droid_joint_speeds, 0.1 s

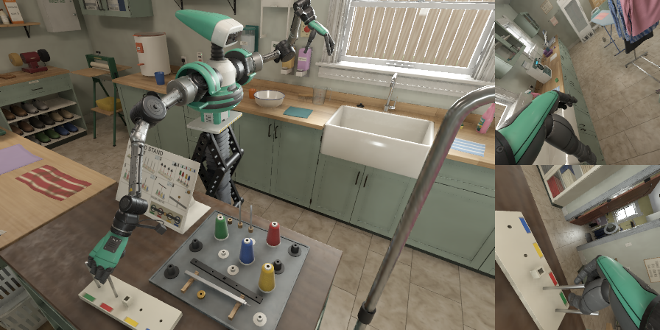R joints 48 93 -103 50 69 -31 57, 113 -889 126, -36 -18 -91, 30 -95 7, 10, tips 15 29 124, 15 64 125, 6 44 71, -10 40 66, -22 39 59. L joints 104 52 -52 103 80 -112 44, 424 233 600, 0 0 -100, -100 0 0, 96, tips 15 12 123, 21 -106 124, 4 -106 125, -13 -107 122, -28 -104 102. Torso joints 448. Base. Camera 690 -1168 826, -35 77 -53, 91 42 1

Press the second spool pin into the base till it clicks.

[-0.11, -0.17, -0.10, -0.23, 0.23, 0.13, -0.06, 0.90, 0.000, 0.000, 0.000, 0.000, 0.000, 0.000, 0.000, 0.000, 0.000, 0.000, 0.000, 0.000, 0.000, 0.000, 0.000, 0.01, -0.02, -0.01, 0.00, 0.00, -0.01, 0.01, 0.00, 0.000, 0.000, 0.000, 0.000, 0.000, 0.000, 0.000, 0.000, 0.000, 0.000, 0.000, 0.000, 0.000, 0.000, 0.000, 0.000, 0.000, 0.000, 0.00]
